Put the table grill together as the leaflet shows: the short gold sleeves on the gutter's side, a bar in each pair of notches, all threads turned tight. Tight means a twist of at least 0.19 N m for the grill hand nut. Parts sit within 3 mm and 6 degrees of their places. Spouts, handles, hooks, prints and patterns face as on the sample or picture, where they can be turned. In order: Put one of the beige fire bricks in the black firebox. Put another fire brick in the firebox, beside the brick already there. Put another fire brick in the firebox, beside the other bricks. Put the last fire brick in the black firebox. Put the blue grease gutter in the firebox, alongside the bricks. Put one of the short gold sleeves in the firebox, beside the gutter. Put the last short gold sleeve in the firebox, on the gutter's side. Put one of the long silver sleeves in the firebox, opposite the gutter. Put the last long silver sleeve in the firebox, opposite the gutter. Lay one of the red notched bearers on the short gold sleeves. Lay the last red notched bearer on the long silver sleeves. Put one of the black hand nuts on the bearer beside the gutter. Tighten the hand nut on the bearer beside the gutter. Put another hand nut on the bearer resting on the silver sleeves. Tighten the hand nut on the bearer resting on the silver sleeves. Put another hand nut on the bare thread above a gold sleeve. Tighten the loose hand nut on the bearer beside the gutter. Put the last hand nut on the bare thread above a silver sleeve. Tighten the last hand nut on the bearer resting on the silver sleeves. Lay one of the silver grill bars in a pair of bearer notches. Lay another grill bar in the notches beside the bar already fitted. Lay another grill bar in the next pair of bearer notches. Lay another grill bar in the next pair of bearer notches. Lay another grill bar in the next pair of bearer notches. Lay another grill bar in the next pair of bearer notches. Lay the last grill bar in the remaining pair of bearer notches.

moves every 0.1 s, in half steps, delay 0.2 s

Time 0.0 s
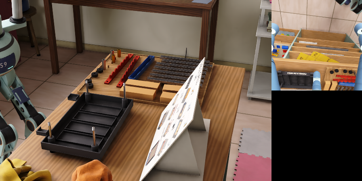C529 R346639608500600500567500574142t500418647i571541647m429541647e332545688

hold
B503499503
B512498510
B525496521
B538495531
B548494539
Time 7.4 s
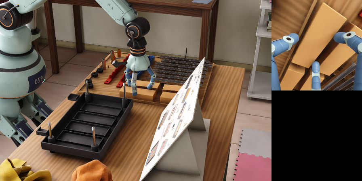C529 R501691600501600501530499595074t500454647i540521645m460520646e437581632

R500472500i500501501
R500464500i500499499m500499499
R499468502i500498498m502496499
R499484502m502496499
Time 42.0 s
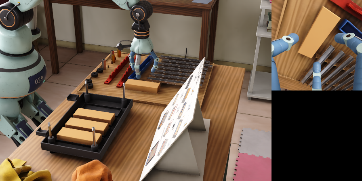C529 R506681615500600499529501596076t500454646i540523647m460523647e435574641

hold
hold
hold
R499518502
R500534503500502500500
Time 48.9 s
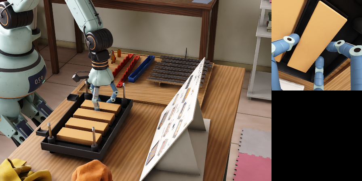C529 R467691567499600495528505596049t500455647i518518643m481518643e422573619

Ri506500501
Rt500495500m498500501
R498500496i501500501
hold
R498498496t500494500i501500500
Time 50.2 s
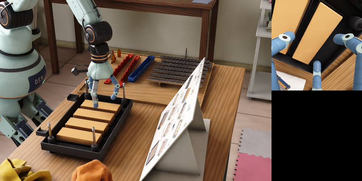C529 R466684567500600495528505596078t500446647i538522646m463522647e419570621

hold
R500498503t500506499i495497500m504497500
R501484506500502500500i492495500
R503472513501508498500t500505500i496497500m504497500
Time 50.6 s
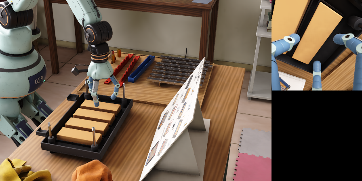C529 R466684567499600495528505596071t500456647i537522646m463522647e419570621

R508468535501518498500t500505500i496497500m504497500
R513474557501528498500t500504500i497498500m504497500
R519486569500534500500t500502500
R523496570500536500500t500508498i489494497m511494497
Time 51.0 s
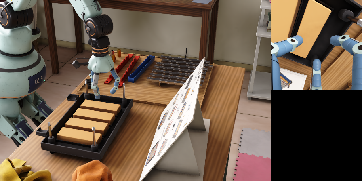C529 R468678572500600496537504593057t500463647i531518646m468518647e418567624

R526502570501536498500t500503499i496498499m505498499
R527502568503536497500t500509498i490494497m511494497
R528502567501534498500t500498501i505503501m495503501
R530502568503536500500i506504502
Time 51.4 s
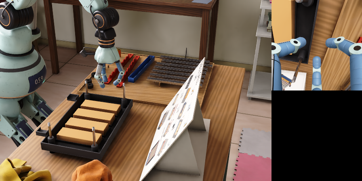C529 R473678588500600496561504580042t500469645i524514645m476514645e418563632

R531502569503536500500i507504502m493504502
R533504568501536498500
R534504566501536498500
R534502566501536498500
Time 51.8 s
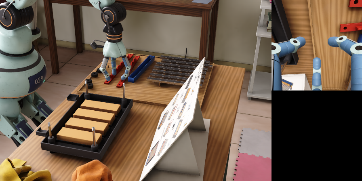C529 R479678602499600497579503561050t500467646i528516646m472517646e420562638

R535502565501536498500
R535502565503536497500
R535502565503536497500
R535502565501536498500
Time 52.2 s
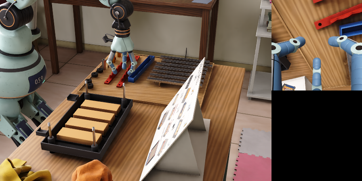C529 R486679617499600497593502537050t500467646i529517646m471517647e423562643

R535502565501536498500
R537502566501536498500
R535502565501536498500
R535502565503536500500
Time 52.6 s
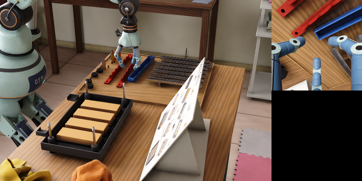C529 R494679631500600498599500510050t500467646i529517646m471517647e427564648

R534504566503536500500
R535504565501536498500
R534506566501536498500
R529512562501534498500
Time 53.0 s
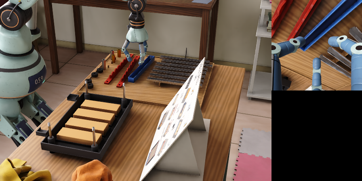C529 R502680645500600499599500483050t500467646i529517646m471517647e431567653

R520520545501524498500
R512526523501512498500
R505518509501506498500
hold
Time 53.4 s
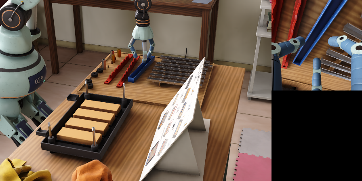C529 R507683657500600499593499463050t500467646i529517646m471517647e435570658

R500500500500500500500
hold
R500504500
R500518500
R502532501
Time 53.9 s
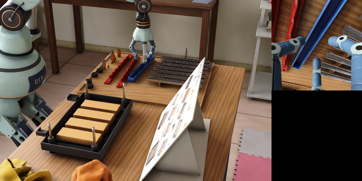C529 R508684657500600499592499461050t500467646i529517646m471517647e437572658

R503540500500502500500
R503538500
R502532501
R499524502
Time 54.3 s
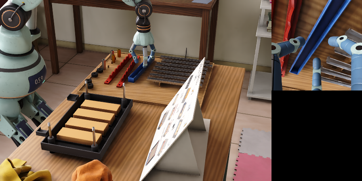C529 R508689658500600499592499461050t500467646i529517646m471517647e439575658

R500514500
hold
hold
hold
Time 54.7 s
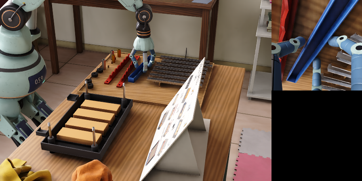C529 R508696658500600499592499461050t500467646i529517646m471517647e442577658

Rt500511500i490494500m510494500
hold
Rt500511500i490494500m511494500
Rt500502499i498498499m502497499
Rt500507496i494494495m506493495
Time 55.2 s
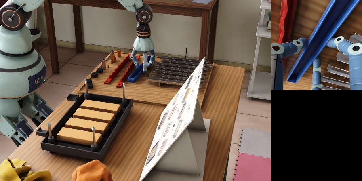C529 R508696658500600499592499461038t500473647i523514647m477514647e442577658

Rt500513494i488490492m512489492
R500490500t500515494i489490494
R498474499t500515494i493491496m508491495
R492456491t500514494i496491497m504491497
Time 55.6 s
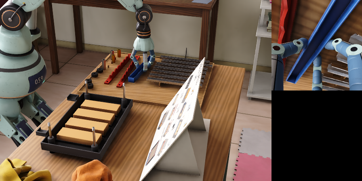C529 R508696658500600499592499461031t500473647i518513644m482513645e442577658

R482442475i498490497m503490497
R465440451502498501500
R450452428t500514495i492493496m508492495
R442464417500498503500
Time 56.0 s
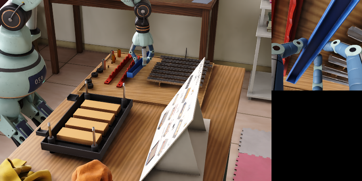C529 R507689656500600499592499461028t500473647i515512644m485512644e437572657

R440466412500496503500
R438466411
R438466414500498503500
R437466413499498504500
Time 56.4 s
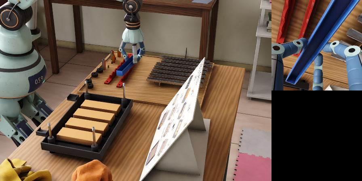C529 R496679641500600500593500462026t500473647i513512643m487512643e427563651

R438466411
R440466412500498503500
R440466415500496503500
R438470411
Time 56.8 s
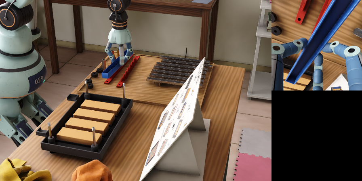C529 R481671619498600501593502464025t500473647i512512643m487512643e417557645

R437476410497498503500
R438482411497498503500
R437492410500498503500
R437498410500496503500
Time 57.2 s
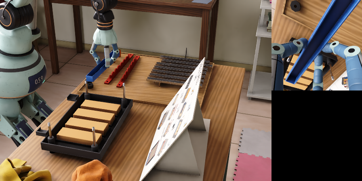C529 R467665600497600501594503466025t500473647i512512643m487512643e410555641

R435500409i496492497m505492497
R435500409500498503500
R437500410499498504500
R438508408497496503500
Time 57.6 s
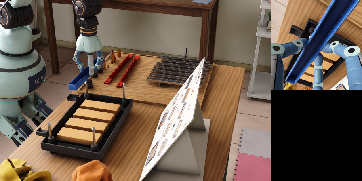C529 R453664580496600501595504468025t500473647i512512643m487512643e407555634

R438520414
R442538419499498502500
R452556433500498503500
R466562449
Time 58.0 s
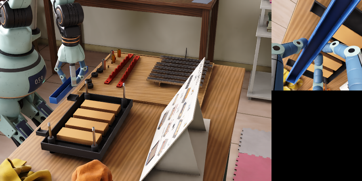C529 R440666561495600501595505470025t500473647i512512643m488512643e405559624

R481552472
R493534489
R498514499
hold
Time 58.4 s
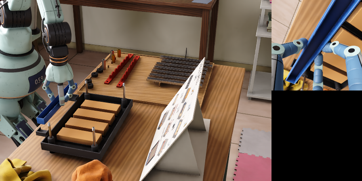C529 R432678549494600502596507471025t500473647i512512643m488512643e406566613

hold
R500508503503498500500
R500516503504498498500i497491497
R500518500
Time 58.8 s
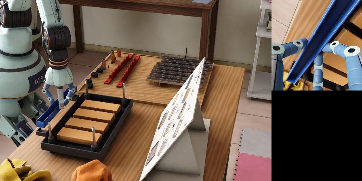C529 R431680549494600501596507471025t500473647i512512643m488512643e406567613

R500516500503500500500
R498512499i496493497
R498508496500500500500
R498508499497500500500
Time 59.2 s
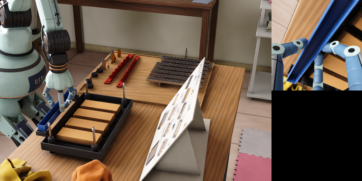C529 R431683549494600504596507472025t500472647i512512643m488512643e407569610

R500510503494500501500
R502510501
R502508501496500502500
hold
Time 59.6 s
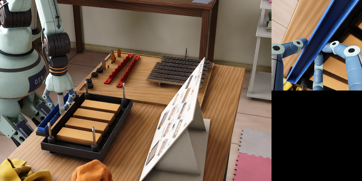C529 R431686549494600502596506472025t500472647i512512643m488512643e407570610

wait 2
Rt500507497i498496498m502496498
Rt500499500i499500500m501500500
Rt500498500i502501500m498501500
Rt500496500i504502500m496502500
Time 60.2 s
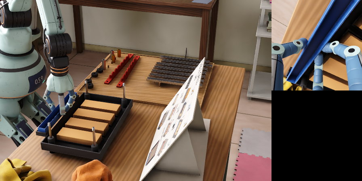C529 R431686549493600501596507472025t500472647i512512643m488512643e407570610

Rt500493500i511504502m488505502
Ri513504503m486504503
Rt500499500i511503503
Ri507501502m493501502
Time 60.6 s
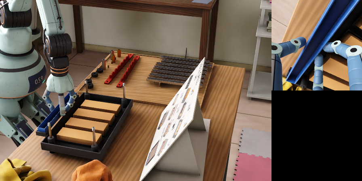C529 R431687549493600501596507472032t500468647i515514643m485514643e407570610

Ri504500501
hold
R500492500
R500480500i501500500
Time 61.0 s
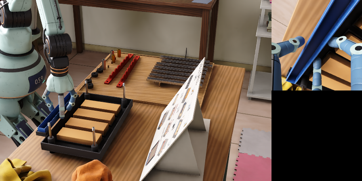C529 R431687549493600501596507472050t500466647i527517646m472517647e407570610

R500472500m499500500
R500468500
R500474500
hold
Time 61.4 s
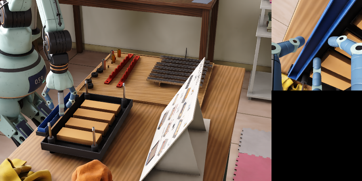C529 R431683549493600500596507472051t500466647i529517646m472517647e407568612

hold
hold
R502492517t500512500i490494500m510494500
R504484537500502500500
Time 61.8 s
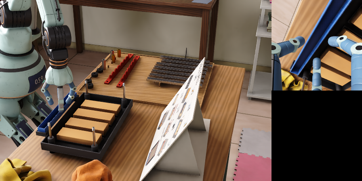C529 R431680549493600500596507472051t500466647i529517646m471517647e406567613

R510484564500504500500t500512500i490494500m511493500
R516490588500506497500t500504498i495497498m505497498
R522496603500506497500t500503500i497498500m503498500
R524498610501508498500t500505498i495497498m506497497
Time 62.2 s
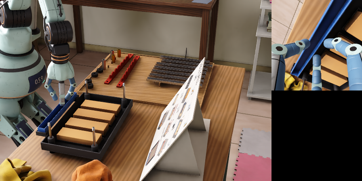C529 R432677557493600500595506470029t500478647i520511647m480512647e405563619

R527498610501508498500t500501501i499500501m501499501
R531498608501508498500t500503499i495497498m505497498
R532500606501508498500t500498501i501501501m498501501
R534500607501508498500
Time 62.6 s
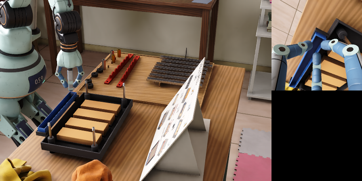C529 R438677580495600500594505465019t500482646i515509645m485509645e404555632

R535500609501508498500
R535498606501506498500
R538498606501506498500
R539500604501508498500
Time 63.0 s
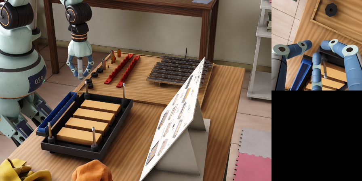C529 R445677604496600500591504460021t500481646i516509646m484509646e403551643

R539500604500508497500
R538500606503508497500
R539500604503508497500
R541498605501508498500
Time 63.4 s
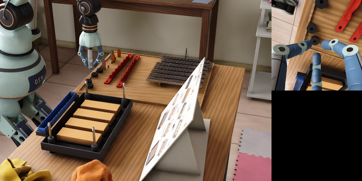C529 R453676626497600499589502455022t500481647i516509646m484510646e403549651

R541498605501506498500
R541500605503506497500
R540500607503508497500
R538500606501508498500
